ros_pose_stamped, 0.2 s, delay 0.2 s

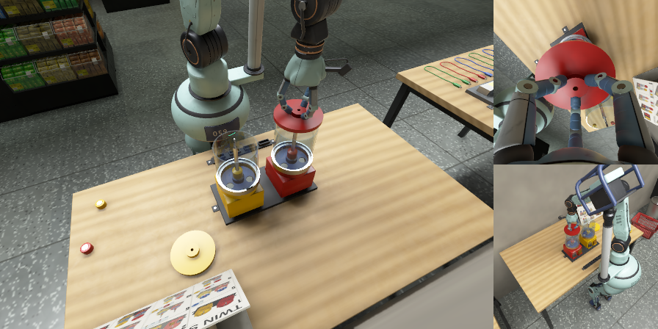R 357 143 324, 0 0 -100, 50 -87 0, 32, tips 0 -24 146, 21 12 146, -21 12 146. Base. Camera 793 -185 718, -61 24 -76, 39 92 -3
pose: {position: {x: 0.3566, y: 0.1425, z: 0.3235}, orientation: {x: -0.966, y: -0.258, z: 0.000, w: 0.002}}
gripper: {position: 0.0323}
thumb: {thumb_x: 0.0000, thumb_y: -0.0236, thumb_z: 0.1456}
index: {index_x: 0.0212, index_y: 0.0117, index_z: 0.1457}
middle: {middle_x: -0.0213, middle_y: 0.0122, middle_z: 0.1458}
base: {forward: 0.0000, left: 0.0000, turn_left: 0.000}

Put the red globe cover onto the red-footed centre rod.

pose: {position: {x: 0.3563, y: 0.1428, z: 0.3196}, orientation: {x: -0.966, y: -0.258, z: -0.001, w: 0.001}}
gripper: {position: 0.0173}
thumb: {thumb_x: 0.0000, thumb_y: -0.0089, thumb_z: 0.1392}
index: {index_x: 0.0033, index_y: 0.0019, index_z: 0.1367}
middle: {middle_x: -0.0018, middle_y: 0.0013, middle_z: 0.1362}
base: {forward: 0.0001, left: 0.0000, turn_left: 0.000}
